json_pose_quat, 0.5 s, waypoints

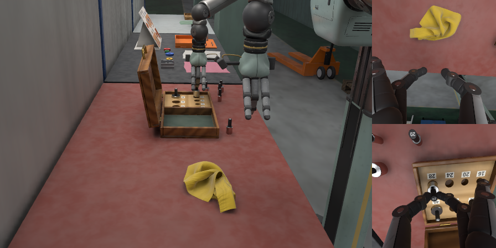R 549 -296 96, 1 5 -100, 0 100 5, 7, tips 0 -14 144, 23 88 141, 0 11 147, -23 81 144. L 450 419 258, 0 0 -100, 0 -100 0, 28, tips 0 24 145, 23 -101 131, 0 -22 147, -23 -101 131. Base. Camera 654 1370 611, -3 -92 -40, -100 2 2
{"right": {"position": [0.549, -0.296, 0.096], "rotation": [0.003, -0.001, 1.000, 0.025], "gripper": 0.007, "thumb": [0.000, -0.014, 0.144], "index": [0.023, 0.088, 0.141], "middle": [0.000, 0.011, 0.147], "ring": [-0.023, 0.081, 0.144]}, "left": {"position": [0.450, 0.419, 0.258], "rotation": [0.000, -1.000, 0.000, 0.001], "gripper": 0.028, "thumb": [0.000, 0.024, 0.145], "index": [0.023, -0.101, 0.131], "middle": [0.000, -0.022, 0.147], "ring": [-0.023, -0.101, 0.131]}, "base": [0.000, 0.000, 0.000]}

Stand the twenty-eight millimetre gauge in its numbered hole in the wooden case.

{"right": {"position": [0.549, -0.296, 0.090], "rotation": [0.004, -0.001, 1.000, 0.025], "gripper": 0.000, "thumb": [0.000, 0.000, 0.139], "index": [0.023, 0.089, 0.140], "middle": [0.000, -0.012, 0.135]}, "left": {"thumb": [0.000, 0.023, 0.145], "index": [0.023, -0.103, 0.129], "ring": [-0.023, -0.103, 0.129]}}
